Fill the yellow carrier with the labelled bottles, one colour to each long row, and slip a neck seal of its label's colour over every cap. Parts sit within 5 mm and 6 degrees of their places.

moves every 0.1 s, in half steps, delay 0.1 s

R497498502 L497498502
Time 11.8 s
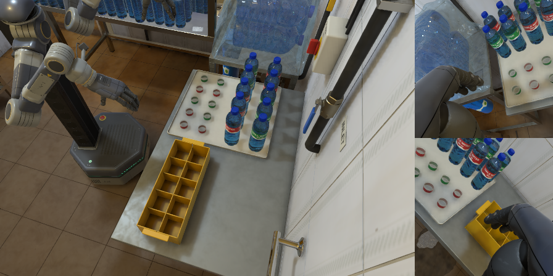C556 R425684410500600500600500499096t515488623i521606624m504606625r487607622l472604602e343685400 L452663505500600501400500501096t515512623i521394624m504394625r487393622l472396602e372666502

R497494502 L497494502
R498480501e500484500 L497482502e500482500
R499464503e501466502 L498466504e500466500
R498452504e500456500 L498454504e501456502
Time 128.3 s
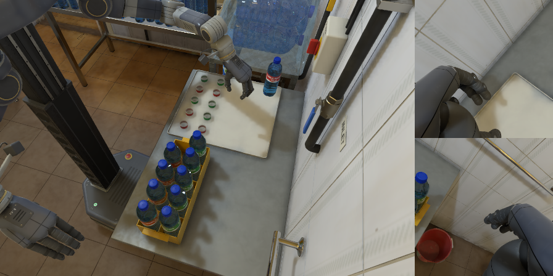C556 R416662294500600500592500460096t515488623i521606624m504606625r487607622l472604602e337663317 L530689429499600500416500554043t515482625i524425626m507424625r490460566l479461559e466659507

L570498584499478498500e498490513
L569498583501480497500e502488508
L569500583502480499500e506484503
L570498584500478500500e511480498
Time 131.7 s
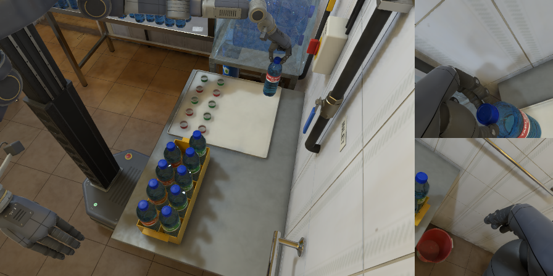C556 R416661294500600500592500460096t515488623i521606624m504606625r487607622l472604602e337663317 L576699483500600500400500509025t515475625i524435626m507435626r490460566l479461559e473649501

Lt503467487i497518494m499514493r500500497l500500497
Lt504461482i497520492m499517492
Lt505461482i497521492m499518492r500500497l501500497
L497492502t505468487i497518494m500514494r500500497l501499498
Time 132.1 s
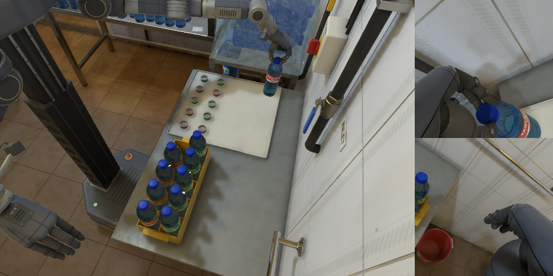C556 R416662294500600500592500460096t515488623i521606624m504606625r487607622l472604602e337663317 L576700483500600500400500509021t514472624i524436625m506436625r490460564l479460557e473649501

L497486499t505469488m500514494r500500497l501499498
L497468499t505469487r500500497l500500498
L496448498t505467486i497520493m499515493r500500497l500500498e507472508
L491428496t505466485i497521492m499516493l500500498
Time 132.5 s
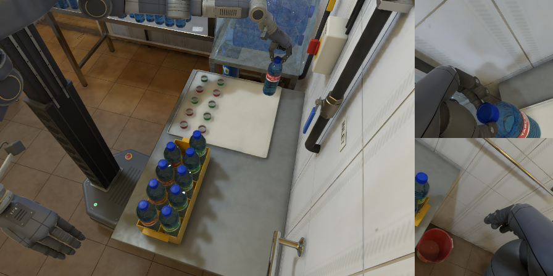C556 R416662295500600500592500460096t515488623i521606624m504606625r487607622l472604602e337663317 L576697483500600500400500509021t515472624i524435626m506436625r490460560l479460554e473649501

L483414491500502500500
L469414479500506500500t504467486i496520492m499515493r500499498l500499498
L454426464500512500500t504468487i495519493m499514494l500499499
L439450454500516500500t504469487
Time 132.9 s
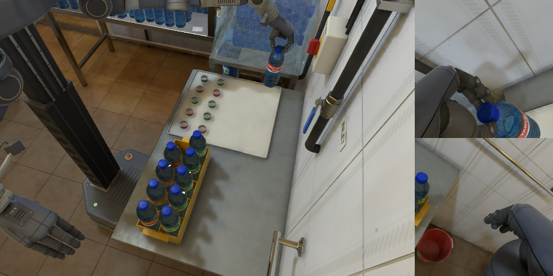C556 R416661295500600500592500460096t515488623i521606624m504606625r487607622l472604602e337663317 L573681480500600500401500511021t515472624i526436626m506436625r490460558l479459552e472643506

L425470446501518502500t505470488r499498499e479510531
L419486443499518503500e477518527
L415494441498520501500e476524523
L412498440498520501500e479524519
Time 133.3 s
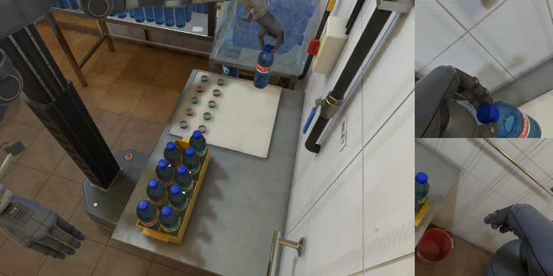C556 R416661295500600500592500460096t515488623i521606624m504606625r487607622l472604602e337663317 L558674469500600500403500524021t516472624i523435626m505437625r490458556l478459551e467646513

L411498438501520502500e482522513
L411498438501522502500t502469488i498519493m500512495e486520508
L414496439498522501500e489518504
L414498439498520501500e491518501
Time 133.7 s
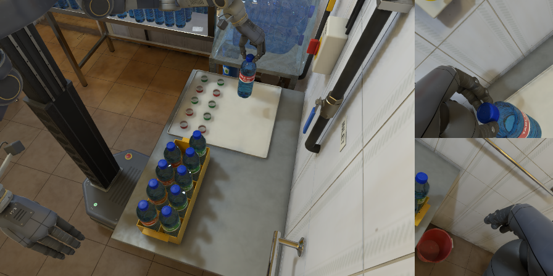C556 R416661294500600500592500460096t515488623i521606624m504606625r487607622l472604602e337663317 L540674456501600501408500539021t517472624i523435626m505437625r490458556l478459551e463651517

L414498439499520503500e496512498
L413496437499520503500t502470488e501508495
L415496436500522500500e504508491
L416496435500522500500t502471489i497518494e509508483
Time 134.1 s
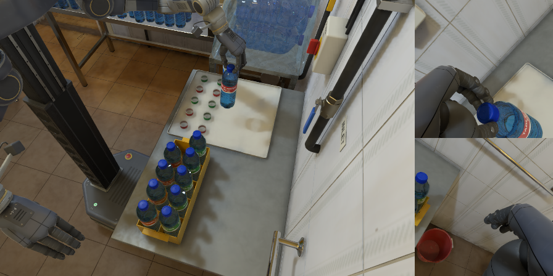C556 R416662294500600500592500460096t515488623i521606624m504606625r487607622l472604602e337663317 L521674442500600500415500552021t516472624i524435626m505436625r490458556l478459551e461654517

L417496437499520503500e513504479
L418496434499520503500e518502476
L420496433500520500500e523500468
L421496432500520500500e528498461
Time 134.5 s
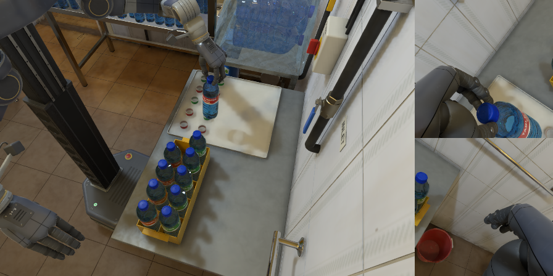C556 R416662294500600500592500460096t515488623i521606624m504606625r487607622l472604602e337663317 L503674427500600500424500565021t515472624i524435626m505436625r490458556l478459551e463656513

L424496428500520500500e531494454
L429496425500520500500e533492446
L435496424498520501500e533490437
L444496426498518501500t502472490m500512495e529490435
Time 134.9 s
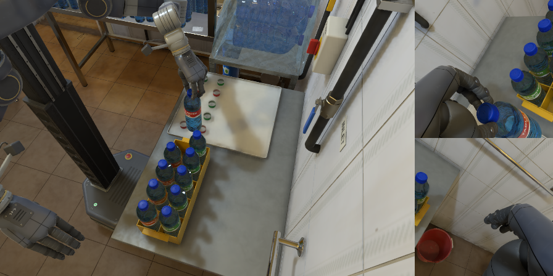C556 R416661294500600500592500460096t515488623i521606624m504606625r487607622l472604602e337663317 L487674410500600500435500576021t515472624i524435626m505436625r490458556l478459551e470655503

L455496431500516500500e526490434
L471496443500514500500e520490447
L482496457500510500500e514492460
L490496475498506501500e507496475
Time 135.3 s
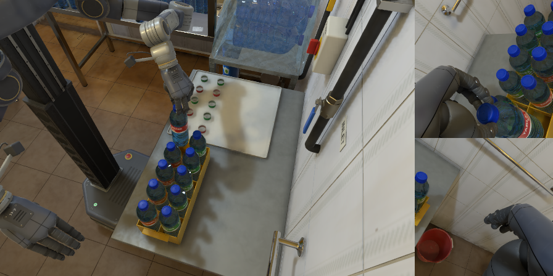C556 R416662294500600500592500460096t515488623i521606624m504606625r487607622l472604602e337663317 L477674395500600501446500584021t515472624i524436626m506436625r490458556l478459551e476652489

L496496489
L499494498
hold
hold
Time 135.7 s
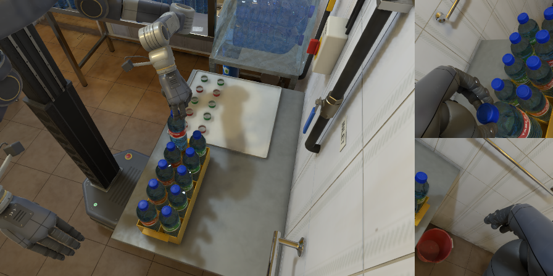C556 R416662294500600500592500460096t515488623i521606624m504606625r487607622l472604602e337663317 L476674390499600500448500585021t514472624i524436626m506436625r490458556l478459551e477652485

hold
hold
hold
L499496505
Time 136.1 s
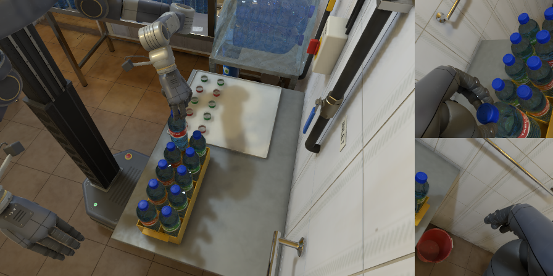C556 R416662294500600500592500460096t515488623i521606624m504606625r487607622l472604602e337663317 L476674390500600500448500585021t514472624i524436626m506436625r490458556l478459551e477652485

hold
L499496505
hold
hold
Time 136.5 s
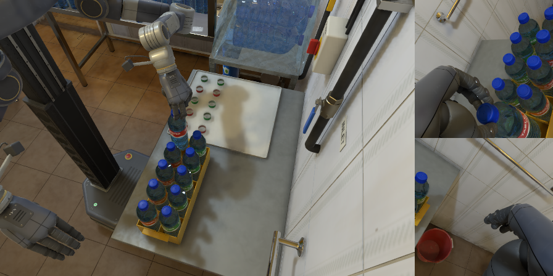C556 R416662294500600500592500460096t515488623i521606624m504606625r487607622l472604602e337663317 L476674391500600500448500585021t514472624i524436626m506436625r490458556l478459551e476652486

L498500504
L497506502
L498514501
L498524501
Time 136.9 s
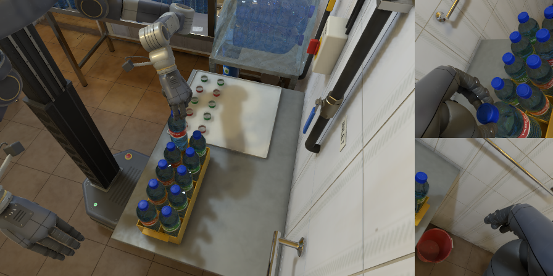C556 R416662294500600500592500460096t515488623i521606624m504606625r487607622l472604602e337663317 L476675391500600500448500585021t514472624i524436626m506436625r490458556l478459551e476653486

L497538502
L497550502
L498558501t504472490e484528512
L498558501e484526512
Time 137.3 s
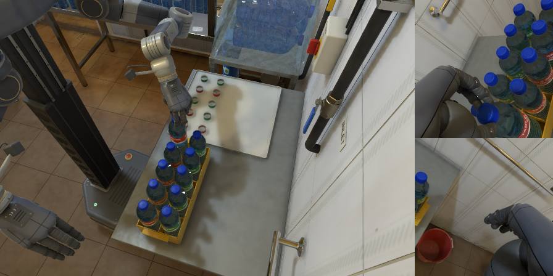C556 R416662294500600500592500460096t515488623i521606624m504606625r487607622l472604602e337663317 L476685390499600500448500585021t514472624i524436626m506436625r490458556l478459551e473658487

L498550504e484526509
L498540504e486520508
L499524503
L499512503t503478493i498513495m500509496
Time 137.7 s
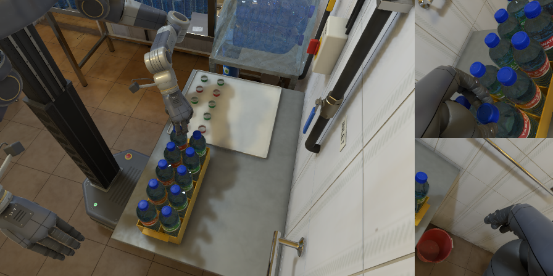C556 R416662294500600500592500460096t515488623i521606624m504606625r487607622l472604602e337663317 L476697390499600500448500585021t515473624i524436626m506436625r490458556l478459551e470664489

L498506504t501492498i499505499m500503499
L498502504t500501500i500499500m500499500
Lt500502500i500498500m500498500
Lt500502500i500497500m500497500
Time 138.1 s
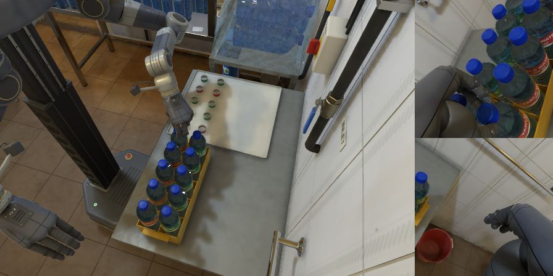C556 R416662294500600500592500460096t515488623i521606624m504606625r487607622l472604602e337663318 L476699390500600500448500585024t515474625i524435626m506436625r490458556l478459551e469665490

L498500501t500503500i500496500m500496500
Lt500509500i500490500m500489500r500500503l500501502
Li500492500m500491500r500501504l500502505
Lt500504500r500500505l500501504
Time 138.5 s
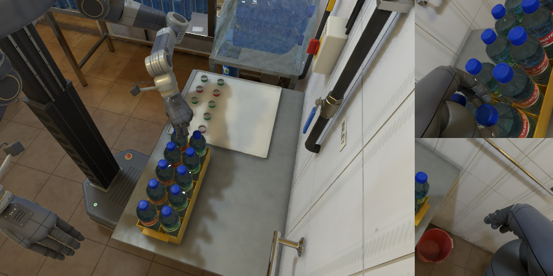C556 R416662294500600500592500460096t515488623i521606624m504606625r487607622l472604602e337663317 L476699390500600500448500585034t515479625i524429626m506430625r490458557l478459552e469665490

Lr500500504
Lt500499500m501500500r500500503l500500502
L499496503t500502500i500497500m501497500
L499486503t500503500r500500502
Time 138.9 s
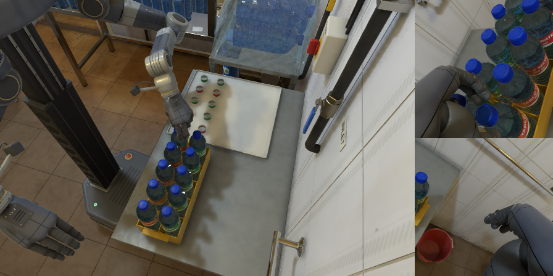C556 R416662294500600500592500460096t515488623i521606624m504606625r487607622l472604602e337663317 L476699390500600500448500585044t515483625i524424626m506424625r490458563l478460556e469665490

L499474503m500497500l501500502
L501462509
L505456516500496500500r500501501
L516464535500490500500l500500501
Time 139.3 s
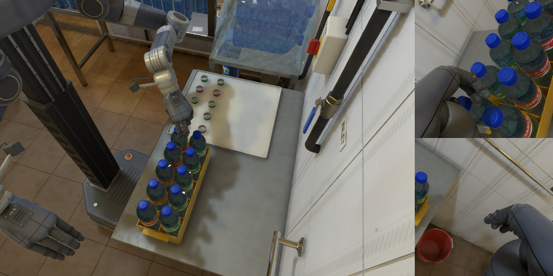C556 R416662294500600500592500460096t515488623i521606624m504606625r487607622l472604602e337663317 L476694391500600500448500585050t515486625i524421626m507421625r490458564l479461558e470663489

L529480555500484500500r500501501e494490541
L540496574500478500500e481500559
L547512586500474500500e465512567
L546532587500474500500e451524568
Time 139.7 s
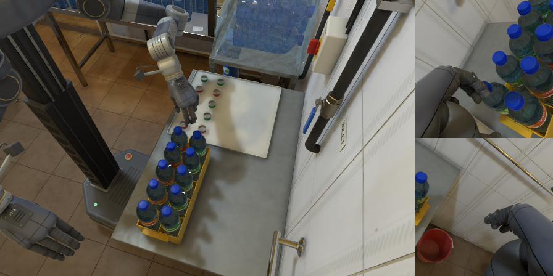C556 R416662294500600500592500460096t515488623i521606624m504606625r487607622l472604602e337663317 L482689401500600500438500579050t515486625i524421626m506420625r490459566l478461559e469661498

L542550580500476500500e446528559
L536566567502478499500
L531580554502482499500
L521590541500488500500
